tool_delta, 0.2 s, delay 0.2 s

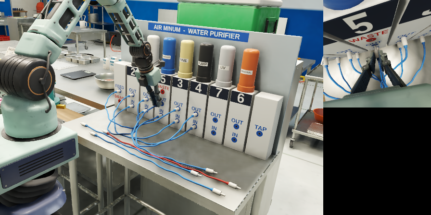R -3 437 1207, 26 91 33, 80 -1 -60, 13. Base. Camera 563, 2 36 93, 100 -5 0

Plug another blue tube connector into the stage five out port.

R506500504501501500487
